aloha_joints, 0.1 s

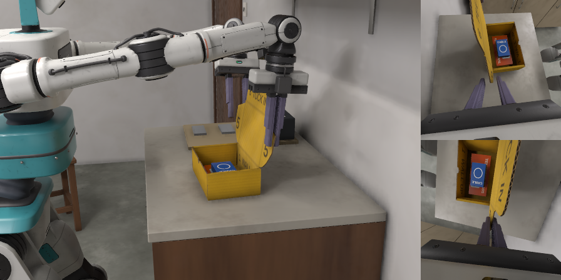R joints 99 5 -92 18 -85 103 -81, 628 -201 994, -9 -1 -100, 99 7 -9, 6. L joints 88 18 -70 47 -82 94 -55, 606 94 985, -6 -41 -91, -99 -6 9, 34. Torso joints 338. Base. Camera 342 -1226 1337, 13 94 -31, 99 -14 -2
[1.539, 0.309, -1.224, 0.818, -1.423, 1.638, -0.953, 0.26, 1.724, 0.084, -1.605, 0.315, -1.492, 1.797, -1.407, 0.05, 0.338, 0.000, 0.000, 0.000]

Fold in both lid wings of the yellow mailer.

[1.539, 0.310, -1.224, 0.816, -1.423, 1.639, -0.955, 0.00, 1.723, 0.081, -1.605, 0.307, -1.492, 1.796, -1.413, 0.00, 0.338, 0.000, 0.000, 0.000]
